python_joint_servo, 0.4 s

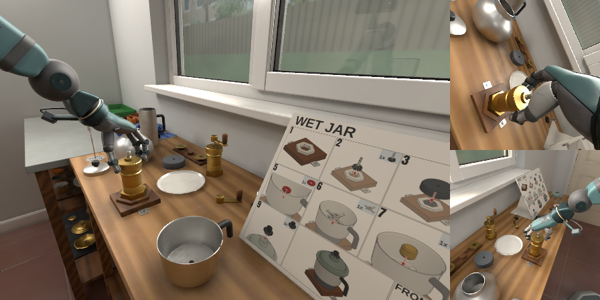R joints -8 12 122 7 -20, 563 73 910, 9 -19 -98, 92 40 1, 64, tips 15 7 124, 24 86 125, 6 86 125. Torso joints 530. Base. Camera 398 -480 1152, 62 70 -36, 75 -66 2
arm.servo_j([-0.139, 0.215, 2.127, 0.119, -0.347])
arm.gripper.move(0.064)
arm.move_thumb(0.015, 0.007, 0.124)
arm.move_index(0.024, 0.086, 0.125)
arm.move_middle(0.006, 0.086, 0.125)
torso.move(0.530)
base.move(0.000, 0.000, 0.000)

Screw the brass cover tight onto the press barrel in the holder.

arm.servo_j([-0.186, 0.180, 2.332, -0.301, -0.963])
arm.gripper.move(0.054)
arm.move_thumb(0.015, 0.012, 0.124)
arm.move_index(0.024, 0.081, 0.125)
arm.move_middle(0.006, 0.081, 0.125)
